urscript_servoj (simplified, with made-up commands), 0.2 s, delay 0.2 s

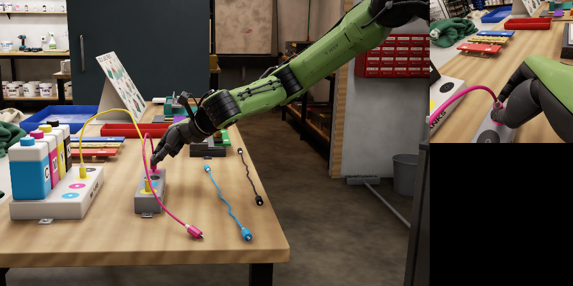R joints -7 54 99 -93 150, 401 -603 73, 51 -42 -75, -63 -78 1, 4, tips 16 33 124, 16 59 125, 7 45 63, -10 43 56. Torso joints 755. Base. Camera 1156 205 388, -75 -62 -24, -64 77 1
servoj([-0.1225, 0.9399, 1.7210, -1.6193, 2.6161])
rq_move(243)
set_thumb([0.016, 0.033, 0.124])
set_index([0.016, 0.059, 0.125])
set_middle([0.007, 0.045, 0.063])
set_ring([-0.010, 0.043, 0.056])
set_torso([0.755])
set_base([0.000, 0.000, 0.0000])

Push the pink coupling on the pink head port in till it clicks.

servoj([-0.1420, 0.9420, 1.7139, -1.5795, 2.5977])
rq_move(255)
set_thumb([0.018, 0.056, 0.114])
set_index([0.021, 0.035, 0.115])
set_middle([0.007, 0.046, 0.063])
set_base([0.000, 0.000, -0.0003])
